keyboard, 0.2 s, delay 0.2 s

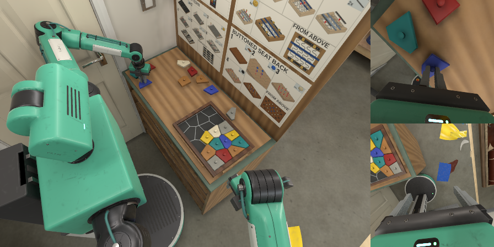R 154 667 113, 0 100 0, 44 0 -90, 110. L -270 920 851, 0 100 0, 98 0 -21, 13. Base. Camera 965, -2 86 51, 100 2 0

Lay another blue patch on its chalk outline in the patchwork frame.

L> d16 r18 s21 e5 x13
